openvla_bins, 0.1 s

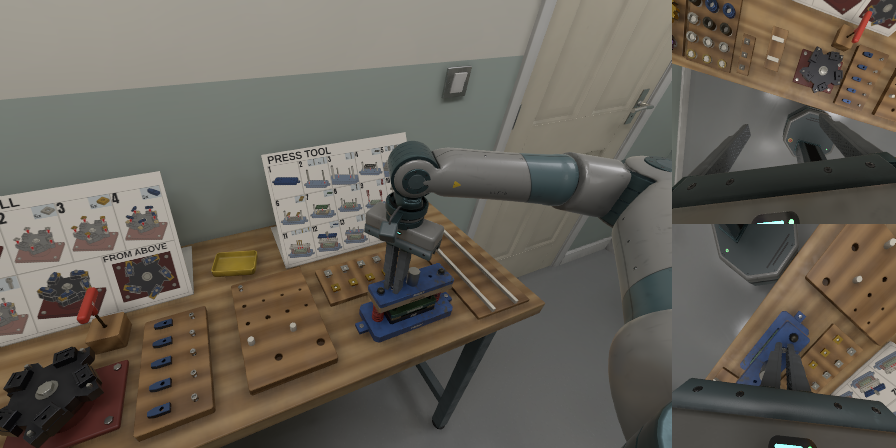R 117 122 632, 0 80 60, -80 -37 48, 9. L -502 194 230, 0 80 60, 68 -44 59, 128. Base. Camera 1420, 0 -79 -61

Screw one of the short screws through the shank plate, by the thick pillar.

128 128 128 128 160 152 0 128 128 128 128 128 128 255 128 128 128
